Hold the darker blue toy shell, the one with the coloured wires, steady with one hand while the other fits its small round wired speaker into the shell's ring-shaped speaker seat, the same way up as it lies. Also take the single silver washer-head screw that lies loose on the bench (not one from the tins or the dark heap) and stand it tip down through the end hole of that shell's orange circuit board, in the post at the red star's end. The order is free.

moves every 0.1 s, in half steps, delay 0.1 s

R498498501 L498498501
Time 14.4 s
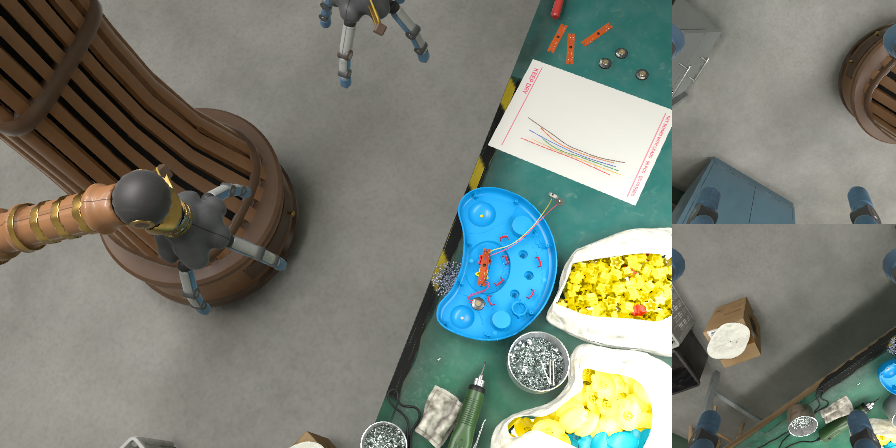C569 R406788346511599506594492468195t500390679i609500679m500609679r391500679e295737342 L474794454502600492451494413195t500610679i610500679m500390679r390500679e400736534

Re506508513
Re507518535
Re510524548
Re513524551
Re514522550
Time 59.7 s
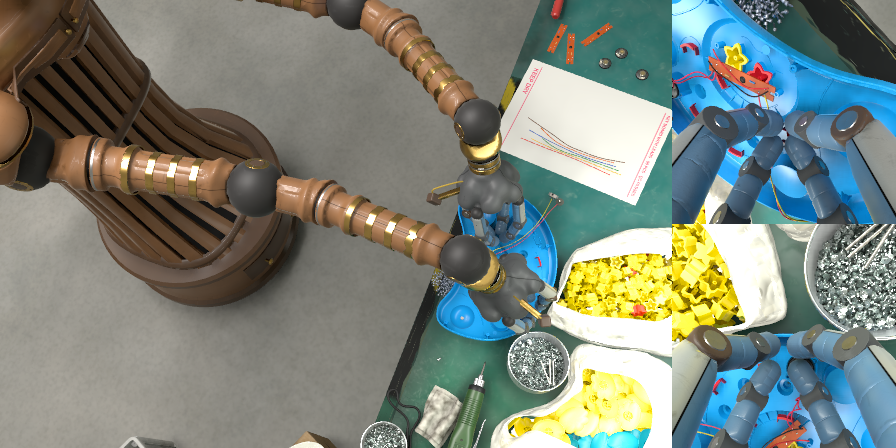C569 R542844329545589493411545500017t500482679i518500679m500518679r482500679e416794378 L530849368514588455414533539010t500515679i515500679m500485679r485500679e461804484

Lr494499502
hold
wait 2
R493498501
Lr495499503
R496498501
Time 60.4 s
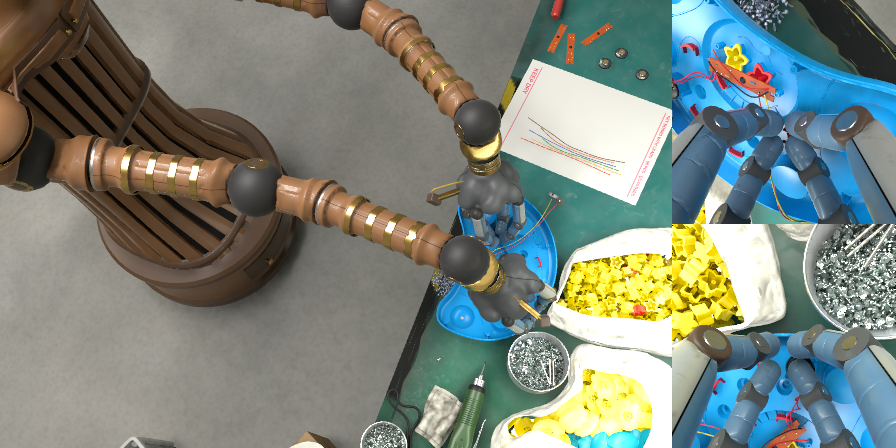C569 R542844329545589493411545500017t500482679i518500679m500518679r482500679e416795378 L530849368514588455414533539010t500515679i515500679m500485679r485500679e461804484

hold
hold
hold
R496500501 Lr495499503
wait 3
R494500499
Lr495500503
R496500501
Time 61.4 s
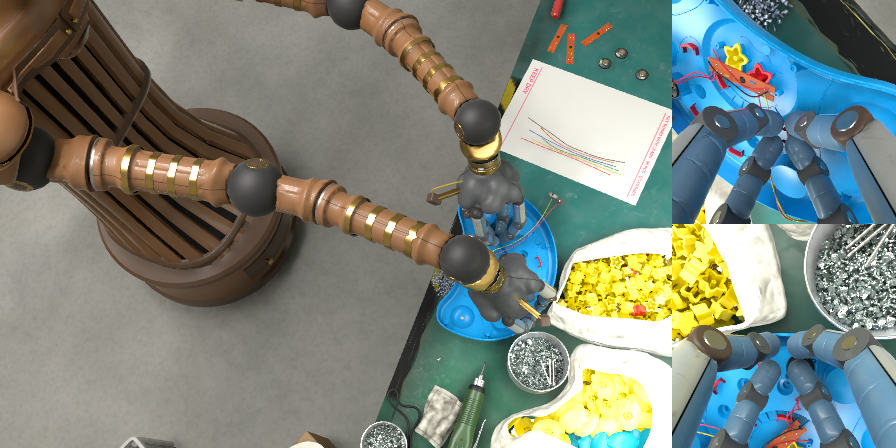C569 R542844329545589493411545500016t500482679i518500679m500518679r482500679e416795378 L530849368514588455414533539010t500515679i515500679m500485679r485500679e461804484

R496500501
Rm499501500
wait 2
R496500501
R494500502
R494500502m499502501 Lr495499502
R494500502
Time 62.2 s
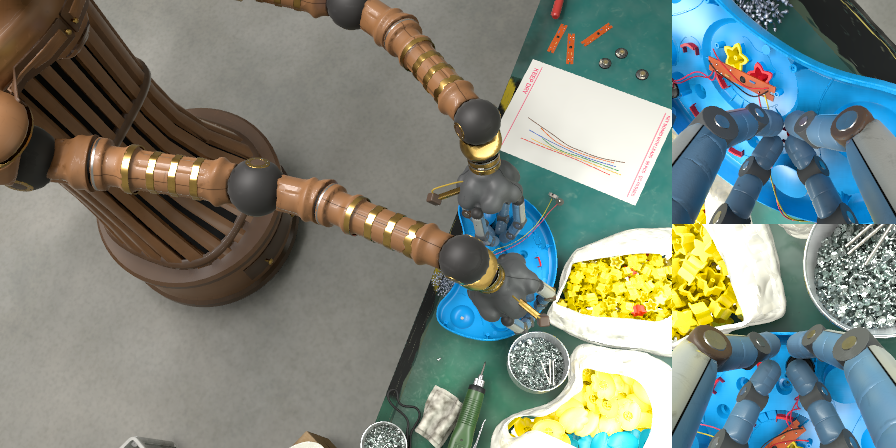C569 R541845329545589493411545500015t500482679i518500679m500517678r482500679e416795379 L530849368514588455414533539010t500515679i515500679m500485679r485500679e461804484

hold
Rm500503501
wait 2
R496494501m500504502
R496488501
R493482501
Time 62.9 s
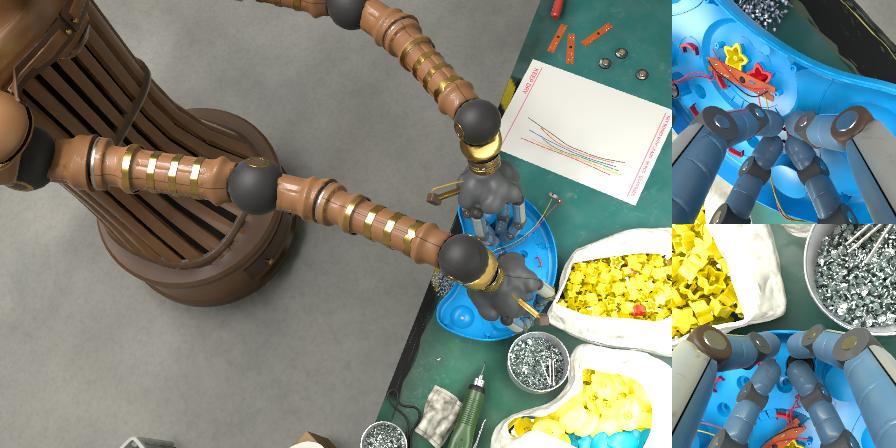C569 R541844330545589493411545500018t500482679i518500679m500519679r482500679e416796380 L530849368514588455414533539010t500515679i515500679m500485679r485500679e461804484

R489476499m500499500
R484474500m500498499
R483474501
R484478500
R484482500
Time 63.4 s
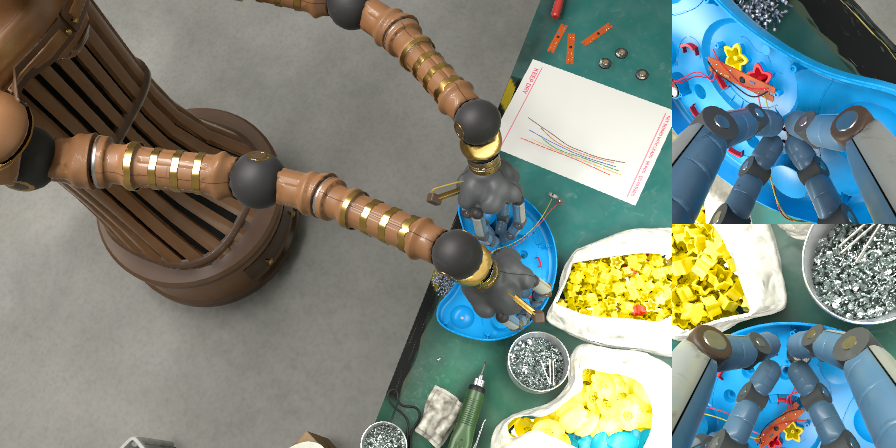C569 R538837330545589493411545500017t500482679i518500679m500519679r482500679e416797383 L530849368514588455414533539010t500515679i515500679m500485679r485500679e461804484

hold
hold
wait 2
Lr495499503
hold
R497498500
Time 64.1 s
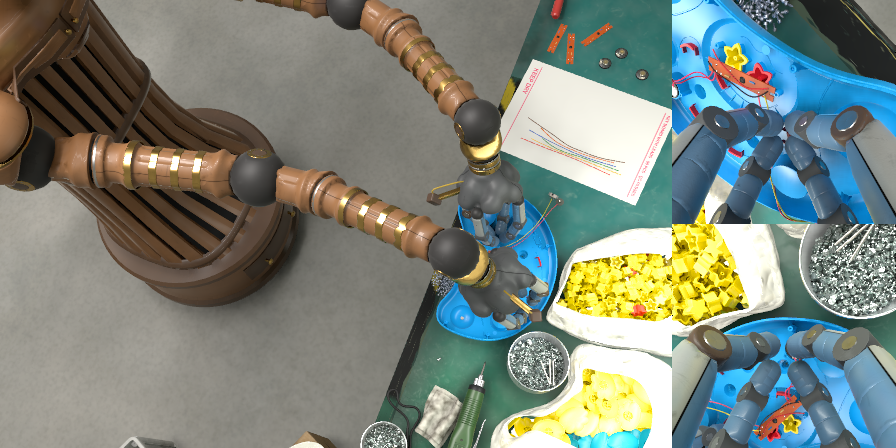C569 R537836330545589493411545500017t500482679i518500679m500519679r482500679e416797384 L530849368514588455414533539010t500515679i515500679m500485679r485500679e461804484

R499498498
hold
hold
hold
Lr495500503
R500502500497498500500
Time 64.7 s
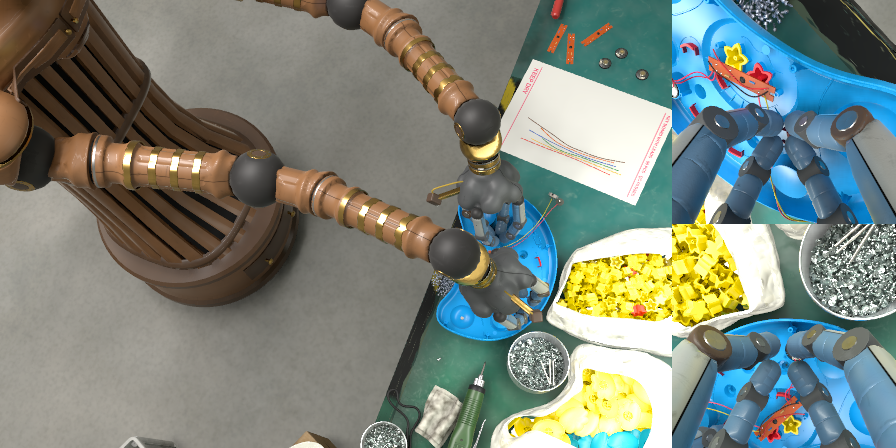C569 R538836330545589493411545500017t500482679i518500679m500519679r482500679e416796384 L530849368514588455414533539010t500515679i515500679m500485679r485500679e461804484

R505510496493492498500
R508516494489488496500
R511520491488484494500
R512520493488484494500
R509518493489488496500
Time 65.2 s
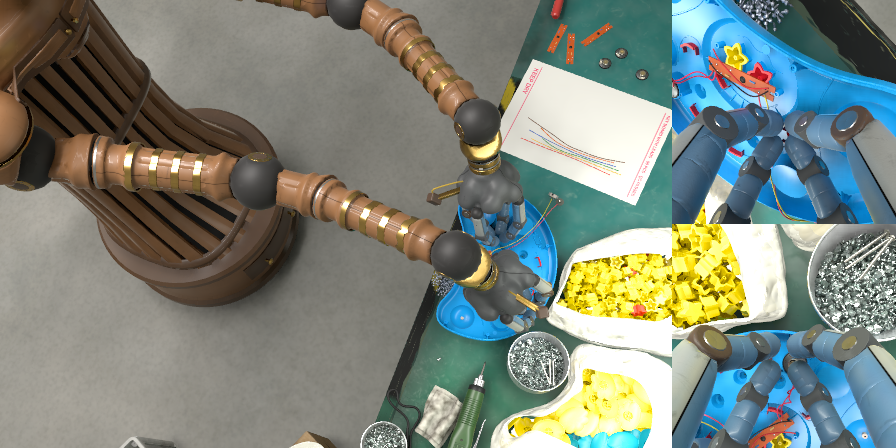C569 R541840328548587490412547487017t500482679i518500679m500519679r482500679e416799383 L530849368514588455414533539010t500515679i515500679m500485679r485500679e461804484

R505516496492492496500 Lr495499502
R500514497
R499510498499498498500
R497506500
hold
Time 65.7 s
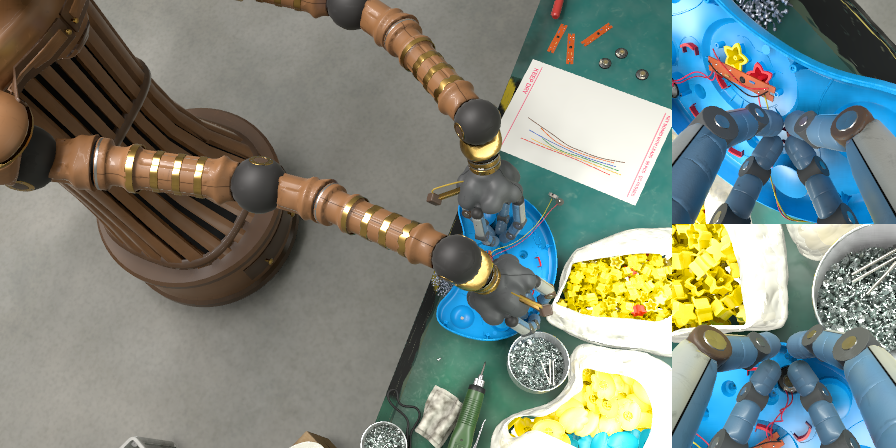C569 R542844327550586488414547480017t500482679i518500679m500519679r482500679e415802383 L530849368514588455414533539010t500515679i515500679m500485679r485500679e461804484

R497500500
hold
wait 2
R496498501
R494498502
hold
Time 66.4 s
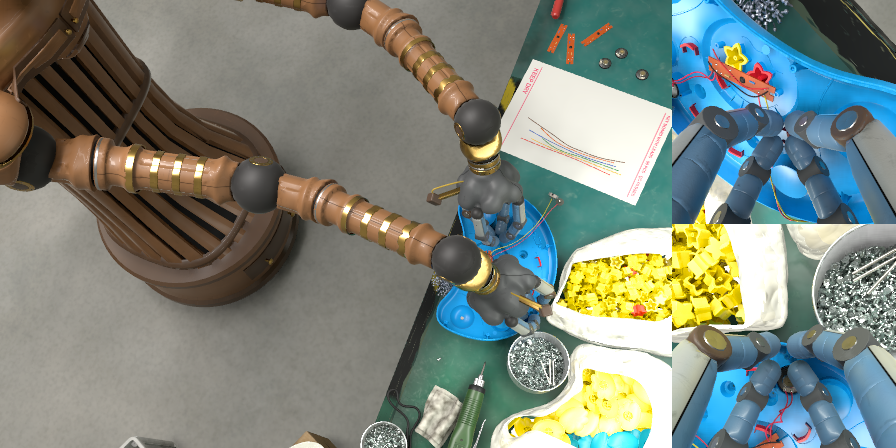C569 R542845327550586488414547480017t500482679i518500679m500519679r482500679e415802383 L530849368514588455414533539010t500515679i515500679m500485679r485500679e461804484

R497498502
hold
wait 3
R496500501
hold
R497500502
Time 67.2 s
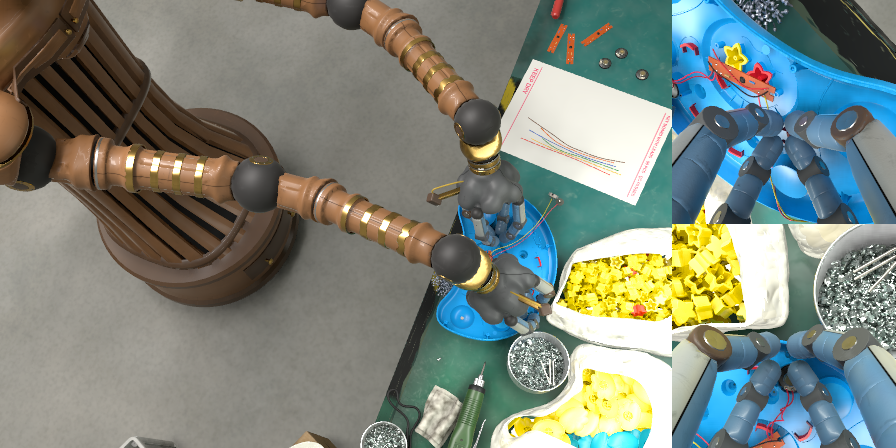C569 R542845328550586488414547480017t500482679i518500679m500519679r482500679e415803384 L530849368514588455414533539010t500515679i515500679m500485679r485500679e461804484

hold
R496498501
hold
hold
R496492498t500497500i503500500m500502500r497500500
R496484498t500495500i506500500m500505500r495500500
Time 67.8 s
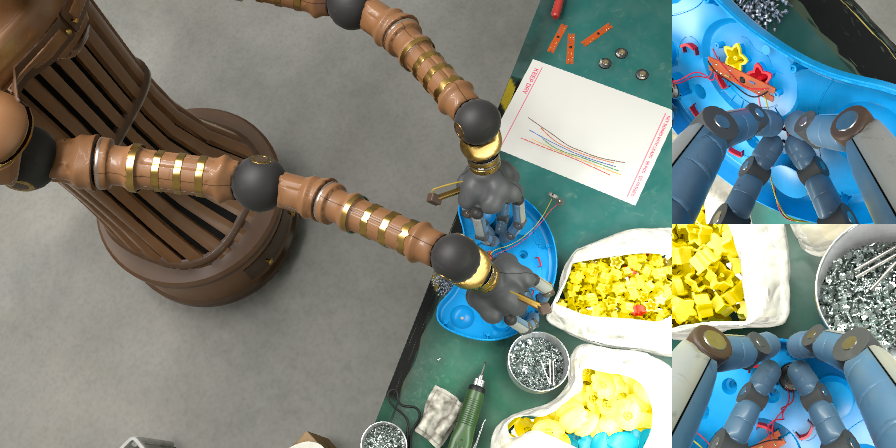C569 R542845328550586489414547480017t500482679i518500679m500519679r482500679e415803384 L530849368514588455414533539010t500515679i515500679m500485679r485500679e461804484

R494480499501504502500r495500500
R491480505504510505500
R484486515506518508500
R476494524507524512500
R476496527510528515500
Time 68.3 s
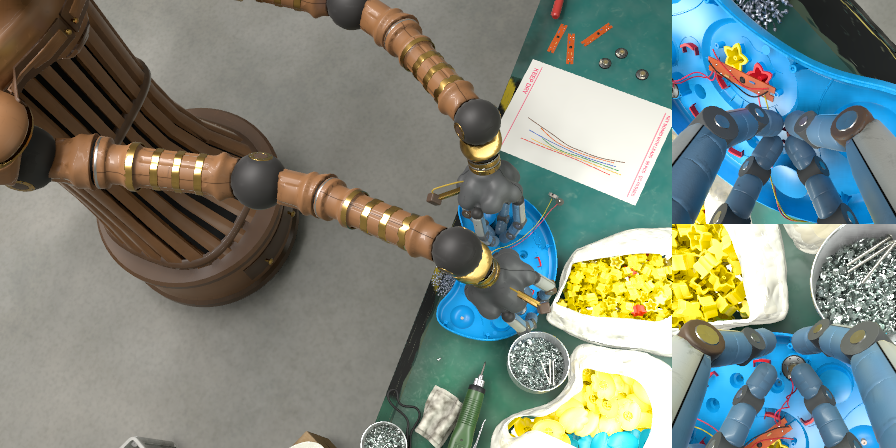C569 R540841329546588487411545488027t500477679i523500679m500523679r477500679e416800385 L530849368514588455414533539010t500515679i515500679m500485679r485500679e461804484

R474496526510530515500
R475498523508528514500 Lr495500503
R476502521508524514500
R480508516507516509500
R482516512504510505500
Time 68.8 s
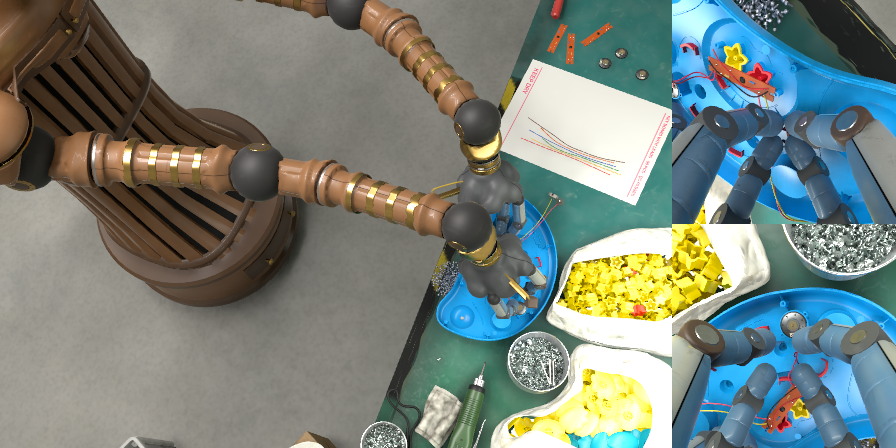C569 R534841337530594485407532517027t500477679i523500679m500524679r477500679e417794386 L530849368514588455414533539010t500515679i515500679m500485679r485500679e461804484

R483524508
R488520504501500502500
R491518502
R492514499
R493510501
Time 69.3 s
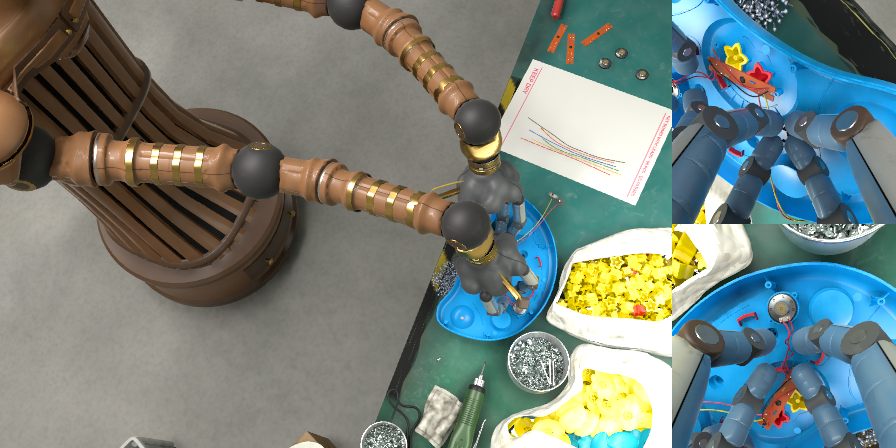C569 R531847338527595486407530520027t500477679i523500679m500524679r477500679e416799389 L530849368514588455414533539010t500515679i515500679m500485679r485500679e461804484

R496506501
hold
Lr494499502
hold
hold
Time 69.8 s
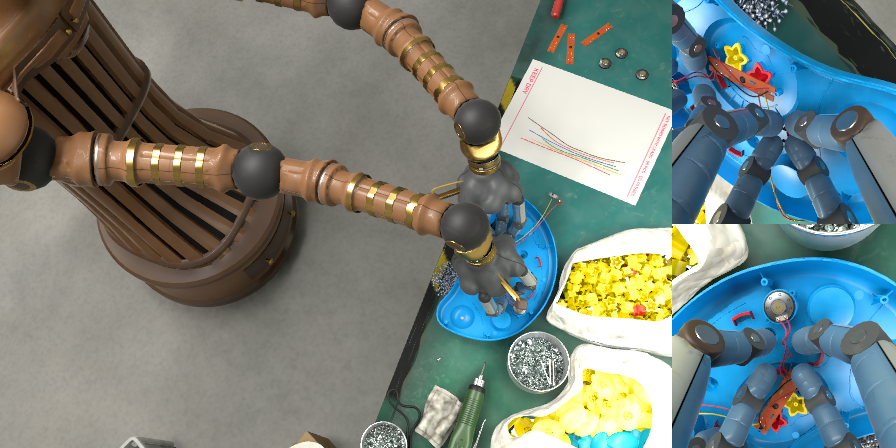C569 R531848339527595486407530520027t500477679i523500679m500524679r477500679e416800389 L530849368514588455414533539010t500515679i515500679m500485679r485500679e461804484

hold
hold
hold
R496500498 Lr495500503
R498502497
R497504500
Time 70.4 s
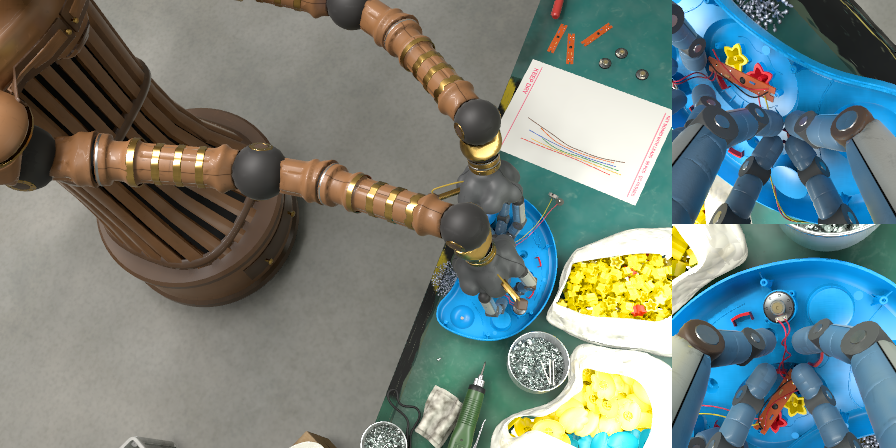C569 R531849338527595486407530520027t500477679i523500679m500524679r477500679e416800389 L530849368514588455414533539010t500515679i515500679m500485679r485500679e461804484

R497502502
R495500504
R495498504
R497498505
hold
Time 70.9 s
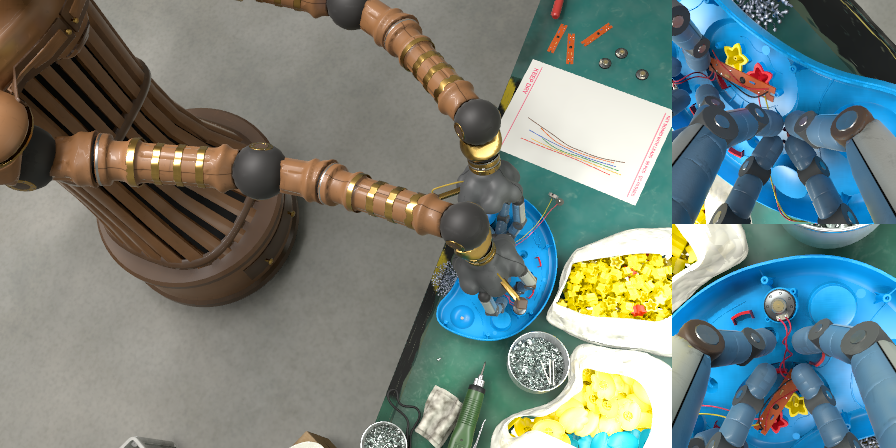C569 R531849339528595486407530520027t500477679i523500679m500524679r477500679e416801389 L530849368514588455414533539010t500515679i515500679m500485679r485500679e461804484

hold
hold
Lr495500503
hold
hold
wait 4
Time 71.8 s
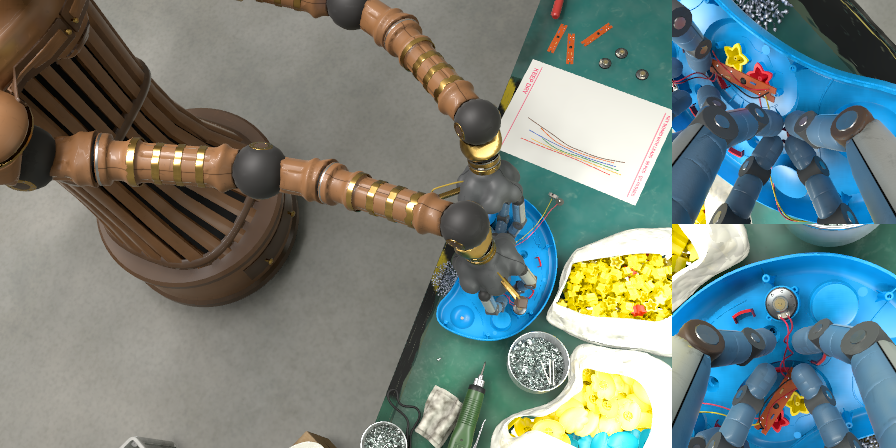C569 R531849339527595486407530520027t500477679i523500679m500524679r477500679e416801390 L530849368514588455414533539010t500515679i515500679m500485679r485500679e461804484

hold
hold
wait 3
R497500502
hold
R497498502
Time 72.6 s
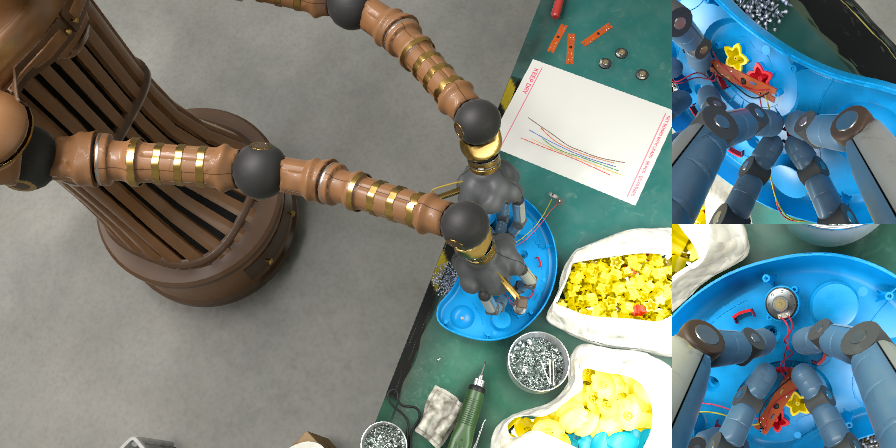C569 R531849340527595486407530520027t500477679i523500679m500524679r477500679e416801390 L530849368514588455414533539010t500515679i515500679m500485679r485500679e461804484

R497498502
R495498504 Lr495499503
hold
hold
hold
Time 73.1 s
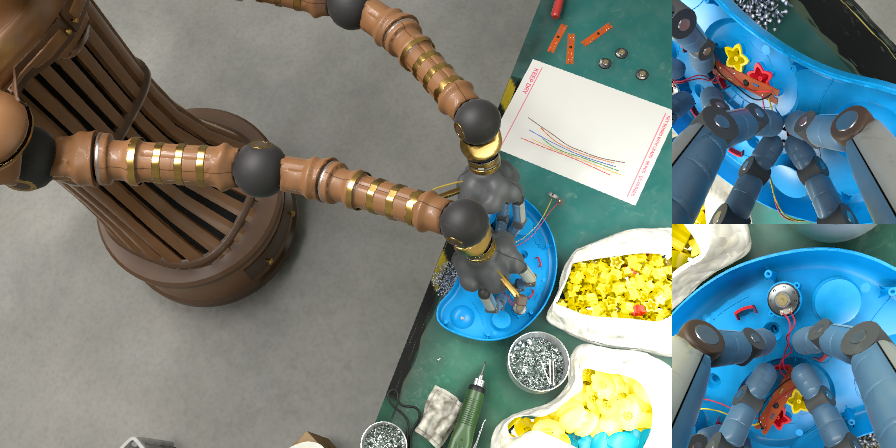C569 R531849340527595486407530520027t500477679i523500679m500524679r477500679e416801390 L530849368514588455414533539010t500515679i515500679m500485679r485500679e461804484

hold
R498498501
R497498502
hold
R496494498
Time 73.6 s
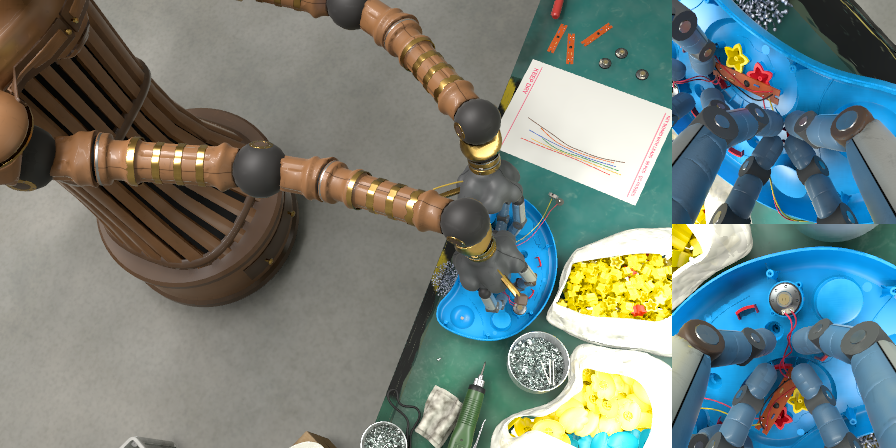C569 R531849341527595486407530520027t500477679i523500679m500524679r477500679e416801391 L530849368514588455414533539010t500515679i515500679m500485679r485500679e461804484

R496486498 L497494500
R495480497 L497484502
R492470493 L497472505r497500501
R491460489498496501500 L495462507r503501498
R485452481496488501500 L492460512500500497500
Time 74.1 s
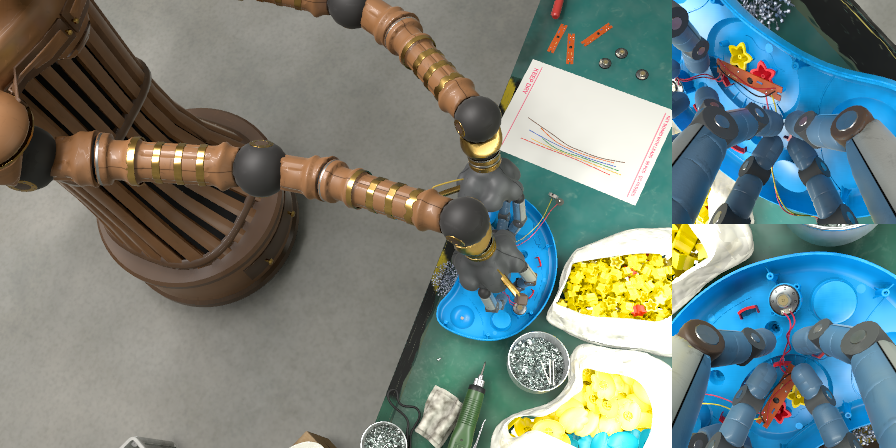C569 R530845340527595486407530520027t500477679i523500679m500524679r477500679e416799391 L530846369514588455414533539010t500515679i515500679m500485679r481499681e461803485

R478450472496482501500 L488466517501500494500r503500498
R473454463495476504500e502480480 L482478525500502490500r502500499e505500535
R468458457494472505500 L475490530502502486500
R465468453492468503500 L472498535502502483500
R463480450491468505500 L467504536501504482500
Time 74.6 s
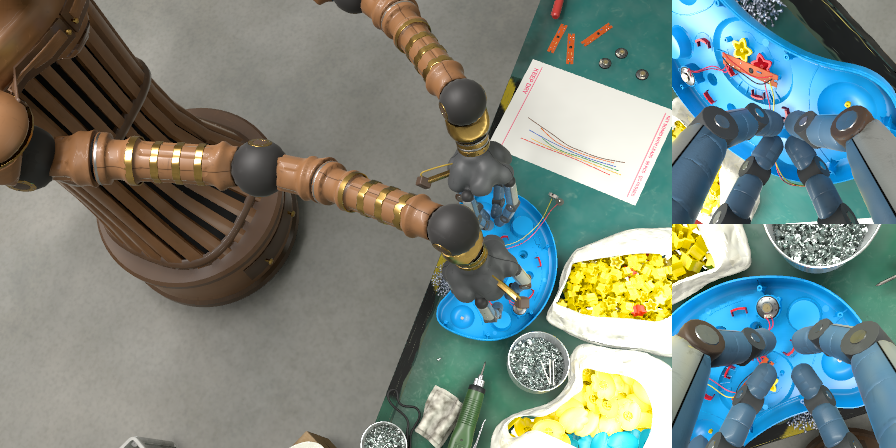C569 R525833332528595486404528500027t500477679i523500679m500524679r477500679e417796389 L527839375521587455417540539010t500515679i515500679m500485679r485500679e463803495

R463486450491468505500 L466506537501504482500
R465484453492468503500 L466508537502502480500
R472486461495474504500 L466506537502502480500e493522552
R479490473495484504500 L467506536501504482500e491520550
R488494489498492501500 L474504528502504486500e491518537
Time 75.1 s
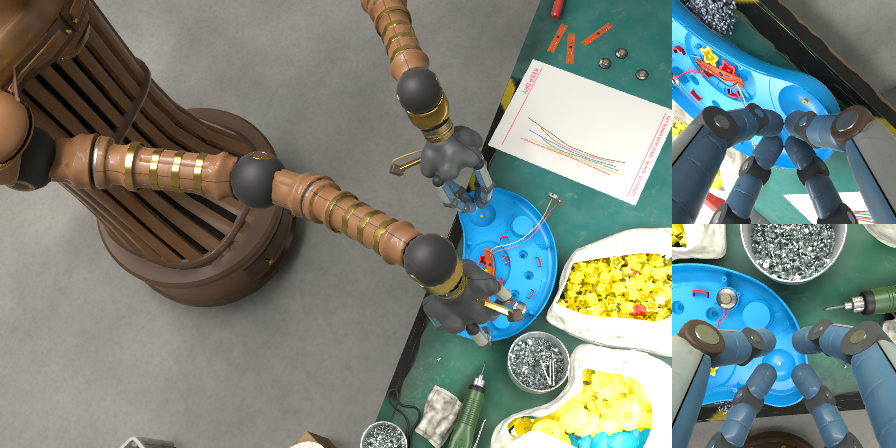C569 R516828318529595488408524468027t500477679i523500679m500524679r477500679e416799383 L518841386537581455428556542010t500515679i515500679m500485679r485500679e460811515

R495498497500498500500 L482504519501502489500e495510522
L489502509
hold
hold
hold
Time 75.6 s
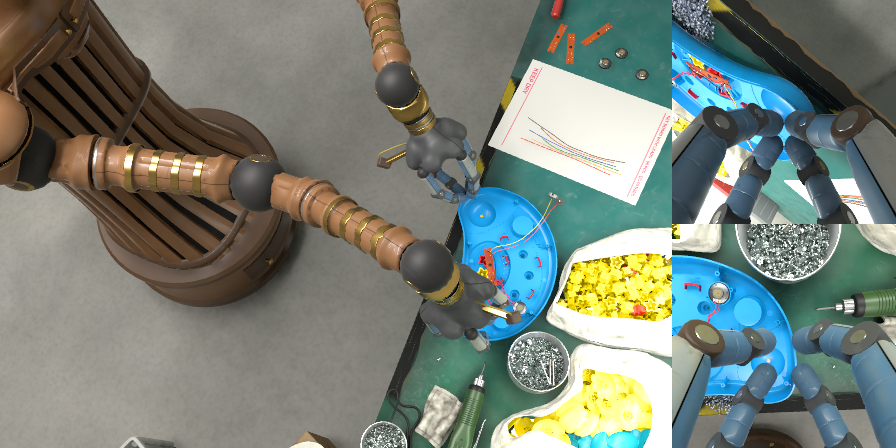C569 R515828318529595488409523466027t500477679i523500679m500524679r477500679e416799382 L515842390542579455433560543010t500515679i515500679m500485679r485500679e460813519

Rt500499500i501500500r499500500
Rt500487504i517500506m500512504r483500506
Rt500459508i553500509m500540508r440500508
R497498500t500443506i598500492m500568504r410500496
Rt500440498i598500475m500571496r408500479
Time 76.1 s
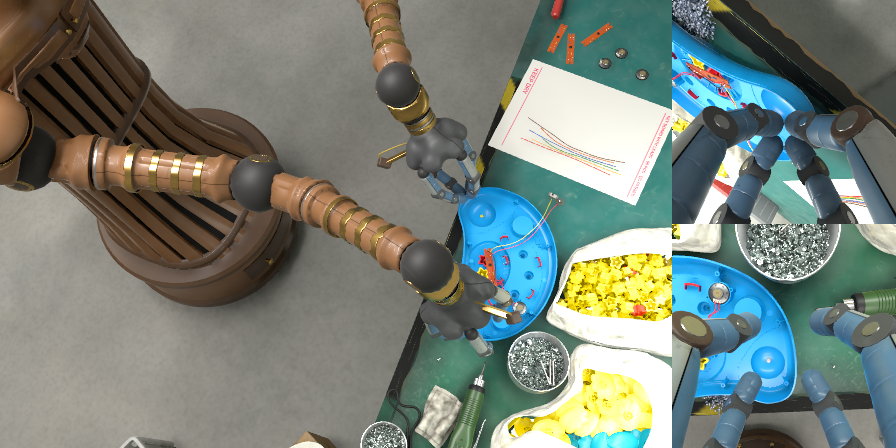C569 R515828318528595488409523466104t500437687i577500688m500561687r422500688e416799383 L515842390542579455433560543010t500515679i515500679m500485679r485500679e460813519

Rt500453492i566500472m500549492
Rt500472493r473500485
Ri513500490r485500489
Rr488500490
Rt500503500m500499500
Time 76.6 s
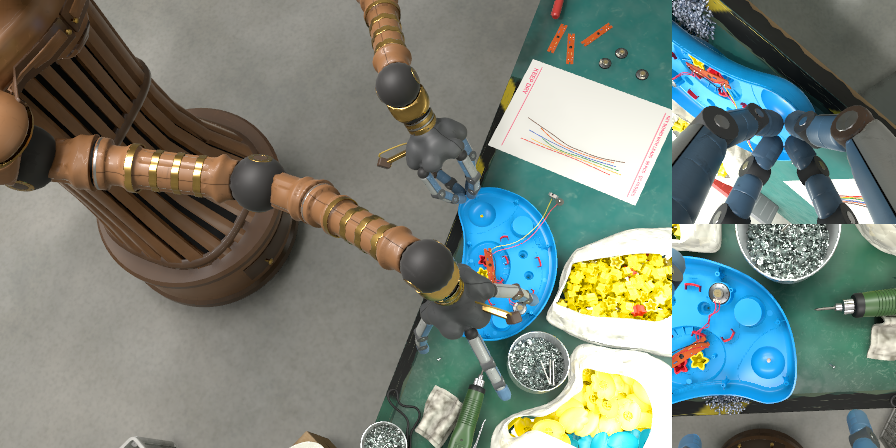C569 R515828318529595488409523466195t500390679i645500658m500609679r358500661e416799383 L515842390542579455433560543010t500515679i515500679m500485679r485500679e460813519

R496498498500498500500t500516500m500493500
R493498498498492501500t500513500m500489500
R492498496497488500500t500509499m500490499
R491498495497486500500t500504499m500491499
R488498494496484501500t500504499m500490499
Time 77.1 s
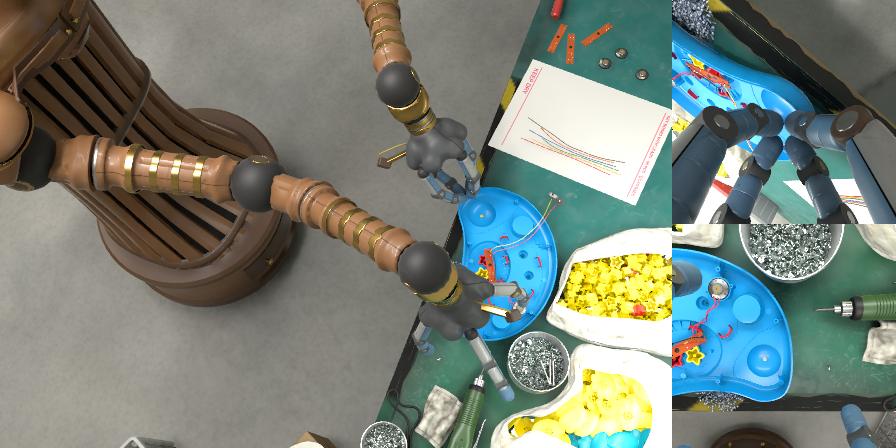C569 R515828317529595488411522460172t500405679i646500658m500597679r354500657e416800382 L515842390542579455433560543010t500515679i515500679m500485679r485500679e460813519

R488498494496482501500t500505500m500489500
R488500494496482501500t500507500m500488500
R488498494496484501500t500508500m500488500
R489498493498484501500t500507500m500488500
R491498495498484501500t500507500m500488500
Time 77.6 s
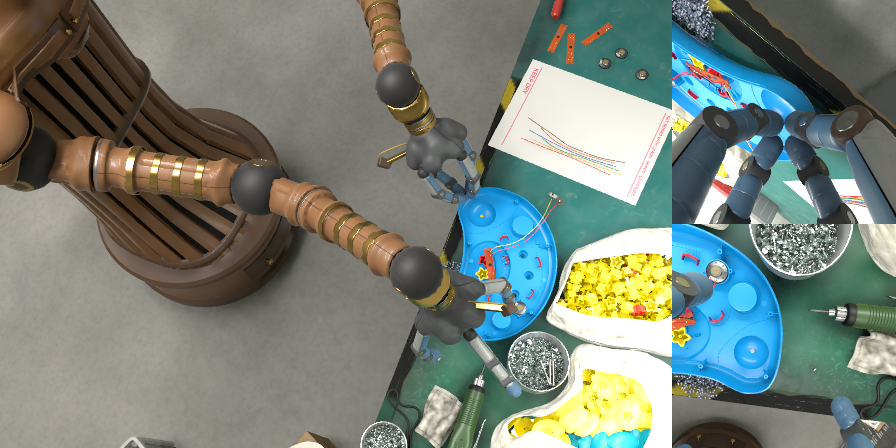C569 R512828316530595489419520445145t500415679i646500658m500579679r354500657e415803382 L515842390542579455433560543010t500515679i515500679m500485679r485500679e460813519

R489498496496484501500t500507500m500488500
R489498496496484501500t500508500m500488500
R489498496497482500500t500508500m500488500
R488498494497482500500t500508500m500488500
R488500494497484502500t500510500m500488500
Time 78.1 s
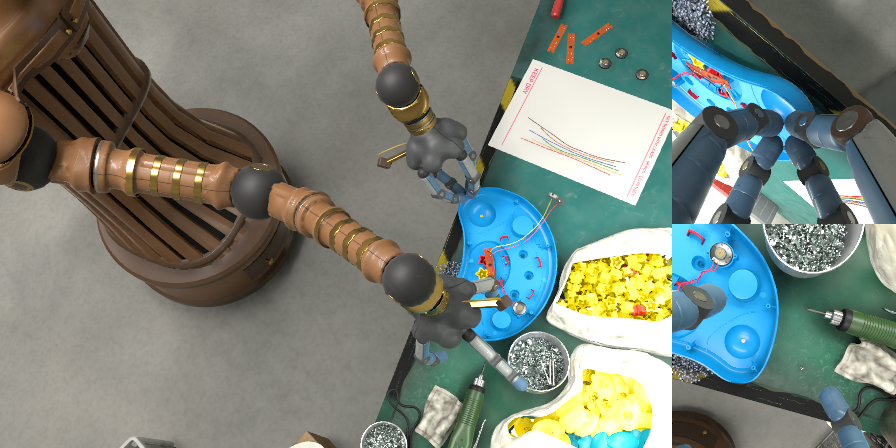C569 R510828314531595491430517430111t500428679i646500658m500560679r354500657e414805380 L515842390542579455433560543010t500515679i515500679m500485679r485500679e460813519

R489498493497484502500t500512500m500488500
R489496493496484501500t500512500m500488497
R488498494497484500500t500512500m500488492
R489498496497484500500t500512500m500489490
R491498495496484501500t500512499m500489488
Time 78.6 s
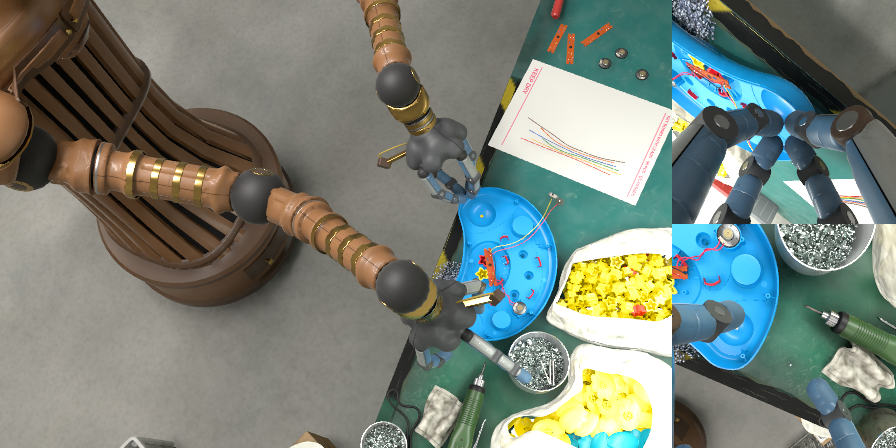C569 R507827313532595493442513420073t500448679i646500658m500540671r354500657e414807379 L515842390542579455433560543010t500515679i515500679m500485679r485500679e460813519

R489500493496482501500t500512493m500488491
R489500493498482501500t500511489m500489495
R489498496498484501500t500511487m500490498
R489496496496484501500t500512491m500489500
R488498494496484501500t500509495m500495500
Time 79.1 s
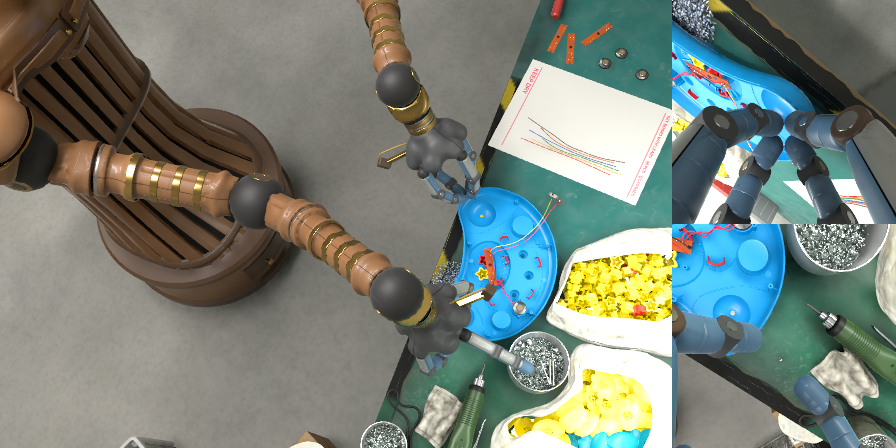C569 R505827312531595495456509411037t500467664i646500658m500524663r354500657e413808377 L515842390542579455433560543010t500515679i515500679m500485679r485500679e460813519

R489498493497484500500t500506499m500495500
R491498495497484500500t500504500
R489498496497482502500t500504500
R488498494497482502500t500504500
R491498495497484500500t500506500
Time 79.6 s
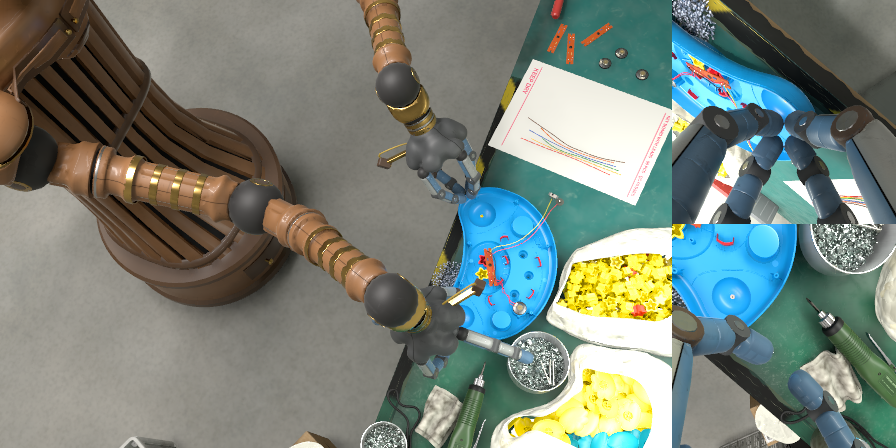C569 R503827310531595497472506404023t500476663i646500658m500519663r354500657e412810374 L515842390542579455433560543010t500515679i515500679m500485679r485500679e460813519

R491498495497484500500t500505500
R488498494496484501500t500501499m500497499r500500501
R488498494496484501500t500502500m500499500
R489500496497484500500t500502500e499498493
R489500496499484498500m500501500
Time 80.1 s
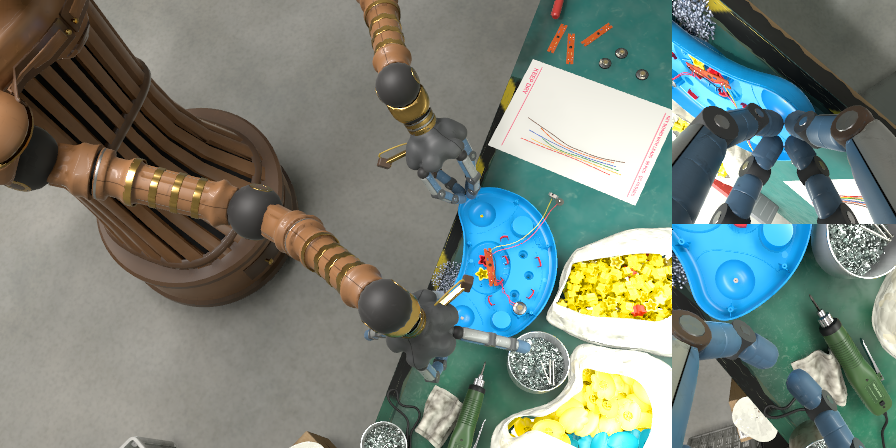C569 R501827309531595498486502401017t500480663i646500658m500517663r354500657e412811373 L515842390542579455433560543010t500515679i515500679m500485679r485500679e460813519

R489502496498486497500
R488504494498486494500
R488504497499486493500
R488508497501488492500
R488510497500490490500
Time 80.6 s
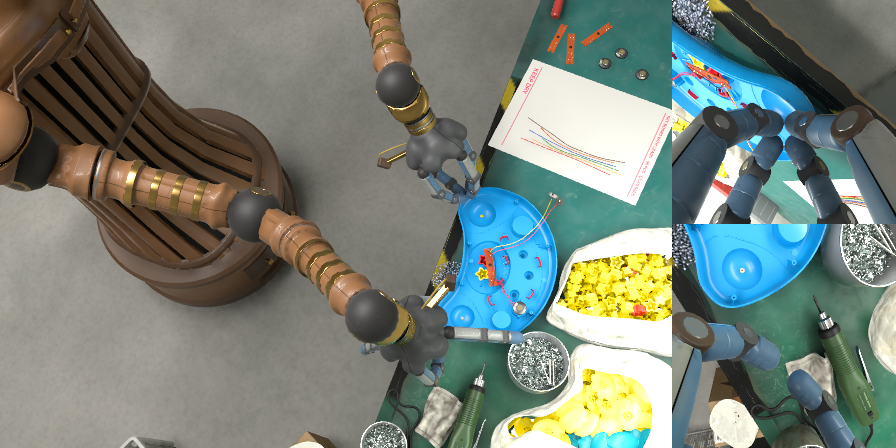C569 R498829308537593501501501400017t500482663i646500658m500518663r354500658e410816372 L515842390542579455433560543010t500515679i515500679m500485679r485500679e460813519

R486512498500490487500
R487514500502492486500
R486514498502492486500
R486512498502492486500
R486514498503492485500
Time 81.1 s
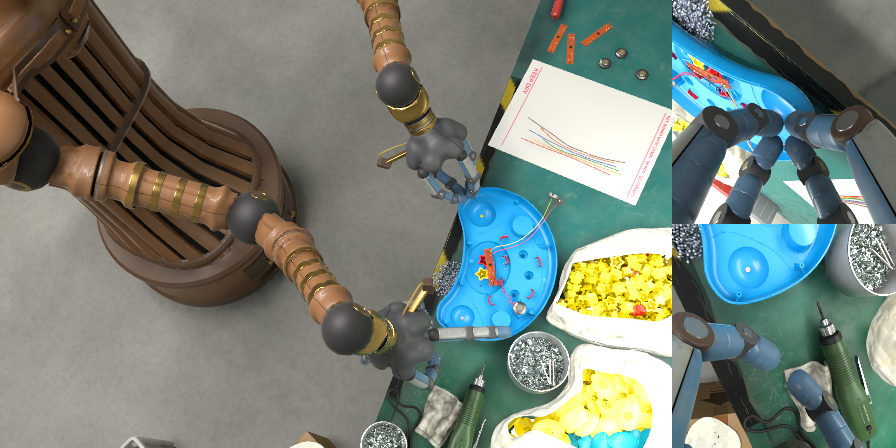C569 R495833308549587505509501400017t500482663i646500658m500518663r354500658e407825375 L515842390542579455433560543010t500515679i515500679m500485679r485500679e460813519

R486514498503490485500
R486514498502490486500
R486514498500492484500
R487514500502492483500
R486514498503492485500
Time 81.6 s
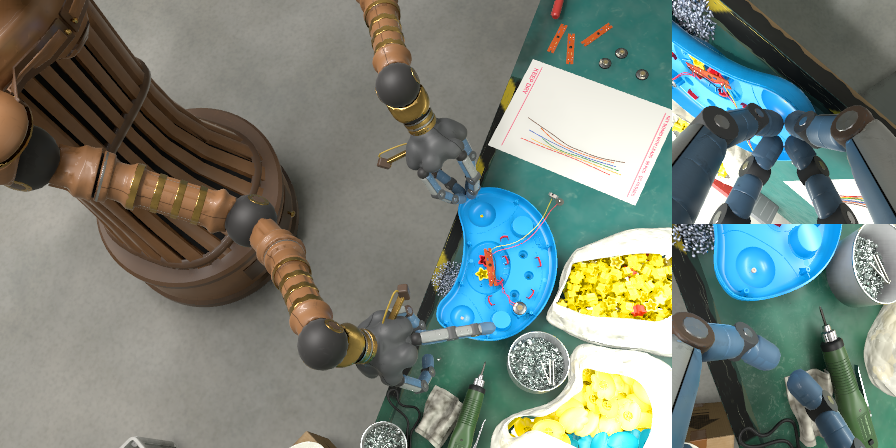C569 R493837308560579511518500402017t500482663i646500658m500518663r354500658e403834376 L515842390542579455433560543010t500515679i515500679m500485679r485500679e460813519

R488512497501492489500
R490508497501494492500
R494502499
hold
hold
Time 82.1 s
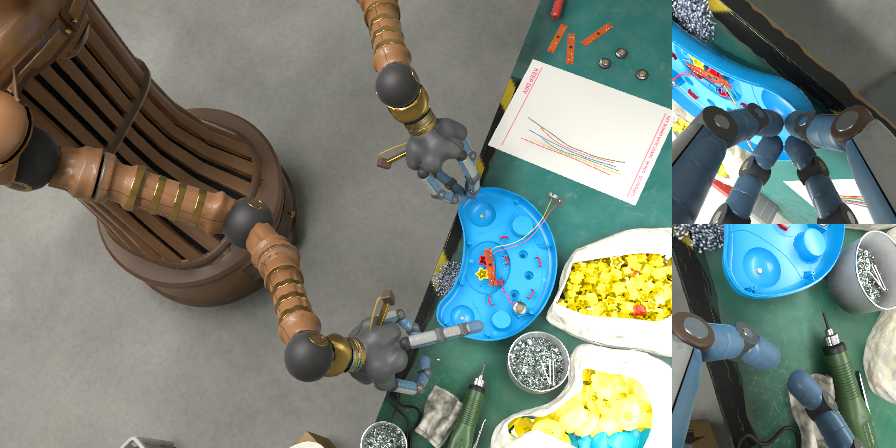C569 R491839307565575515522500402017t500482663i646500658m500518663r354500658e401837377 L515842390542579455433560543010t500515679i515500679m500485679r485500679e460813519

R498508501
R501518502
R503526500502500499500
R503530500
R502532503
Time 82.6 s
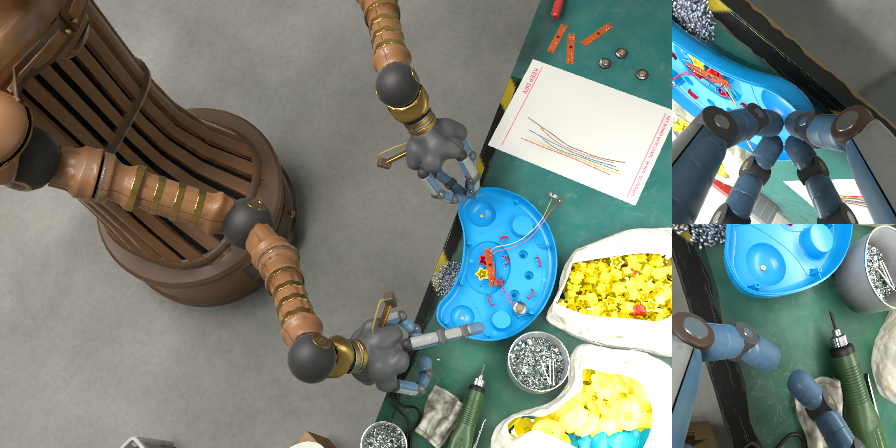C569 R492843308565575515522501402017t500482663i646500658m500518663r354500658e400838377 L515842390542579455433560543010t500515679i515500679m500485679r485500679e460813519

R502532503499500498500
R507532502
R511530501
R513524500
R513520500
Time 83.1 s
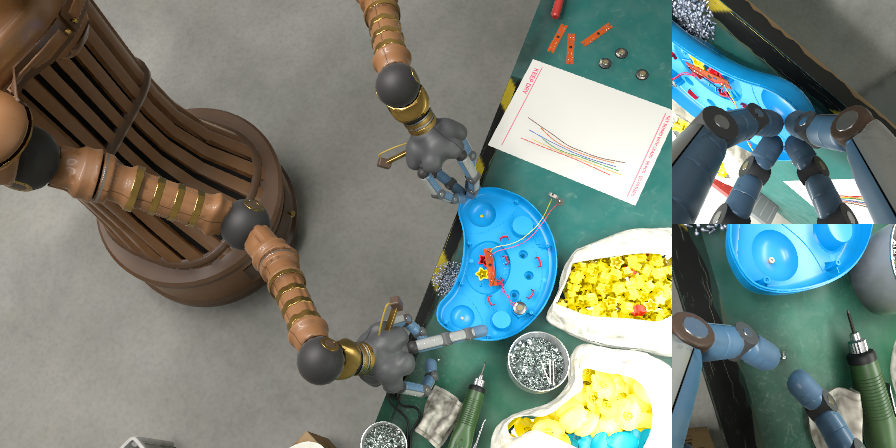C569 R495853308565574515522500402017t500482663i646500658m500518663r354500658e398843378 L515842390542579455433560543010t500515679i515500679m500485679r485500679e460813519

R510512503
R506506501
R503502500
hold
hold
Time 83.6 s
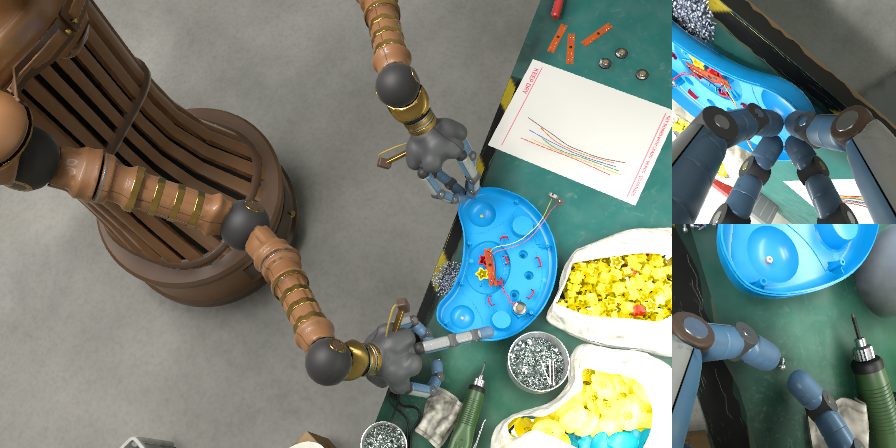C569 R497855308565574515522500402017t500482663i646500658m500518663r354500658e397843378 L515842390542579455433560543010t500515679i515500679m500485679r485500679e460813519

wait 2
R503502500
R507506499
R510508500
R510508500500502500500
R507506499
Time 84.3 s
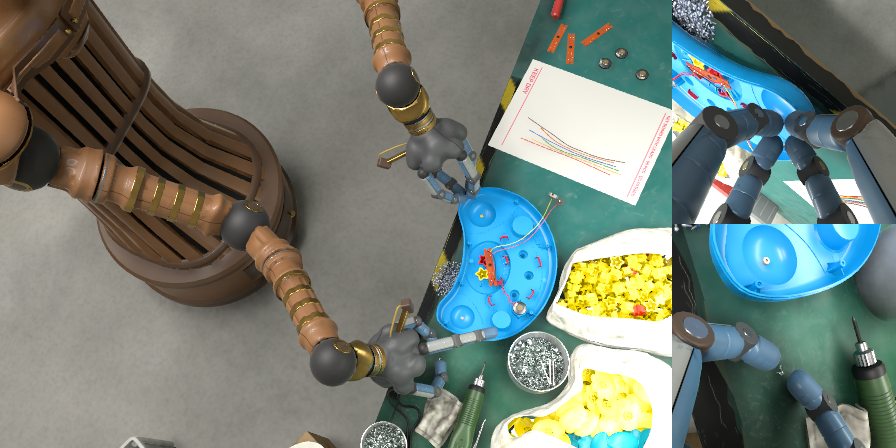C569 R499857308565574515522500402017t500482663i646500658m500518663r354500658e398842378 L515842390542579455433560543010t500515679i515500679m500485679r485500679e460813519

R503502500
R497500505e503498508
R493500511
R492498509
R492498503
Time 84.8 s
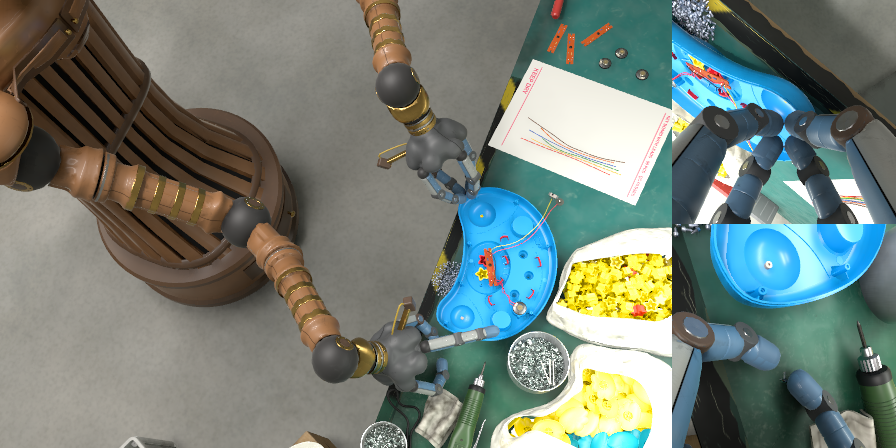C569 R499858310566574514521500402017t500482663i646500658m500518663r354500658e398843380 L515842390542579455433560543010t500515679i515500679m500485679r485500679e460813519

R494498502
R494498502
R494498502
hold
R499498496
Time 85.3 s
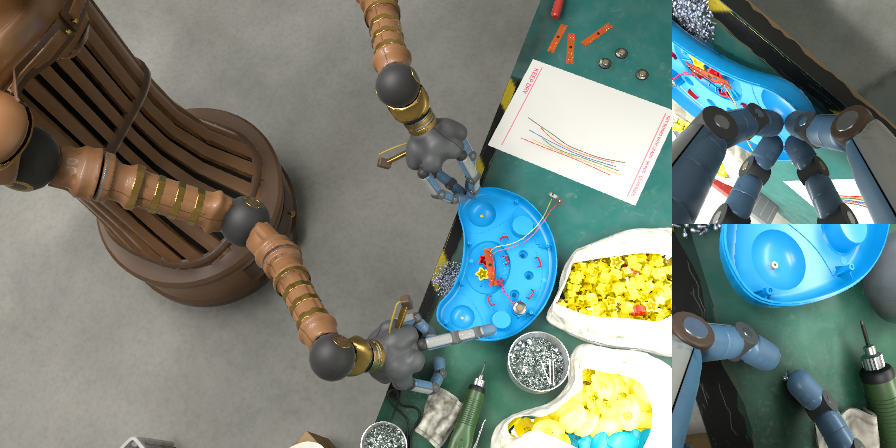C569 R498858310565574514521500402017t500482663i646500658m500518663r354500658e397844380 L515842390542579455433560543010t500515679i515500679m500485679r485500679e460813519

R498494491
R493490495
R489488499
R488488502
R490490500
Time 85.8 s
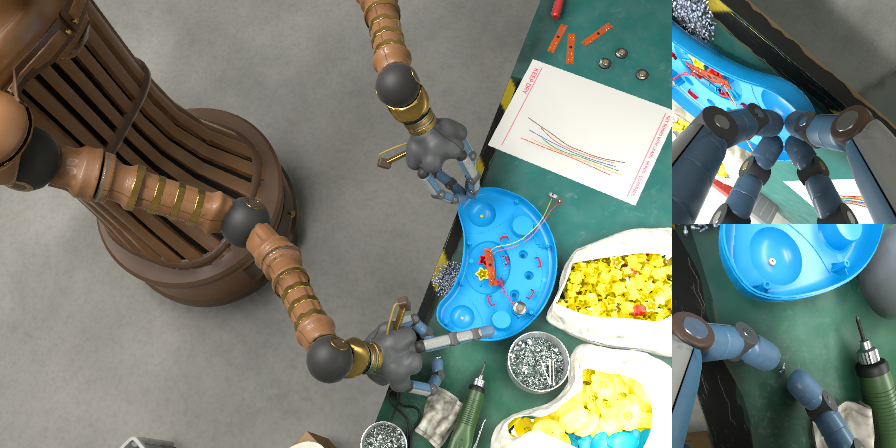C569 R497856309565574514521500402017t500482663i646500658m500518663r354500658e398843380 L515842390542579455433560543010t500515679i515500679m500485679r485500679e460813519

R494494499
R497496500
hold
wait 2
R500504497500498500500
R501508494500494500500
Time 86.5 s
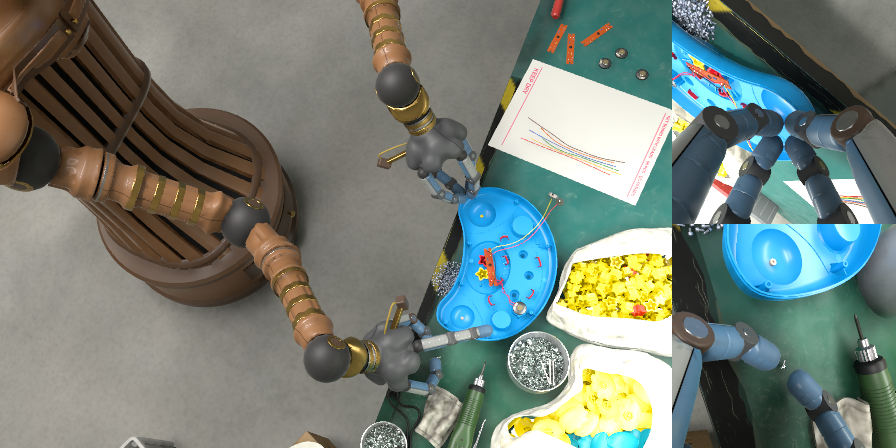C569 R496855309565574514522500402017t500482663i646500658m500518663r354500658e398843380 L515842390542579455433560543010t500515679i515500679m500485679r485500679e460813519

R501510492500494500500
R502508493502494499500
R500504497502494499500
R499502498
R499500498
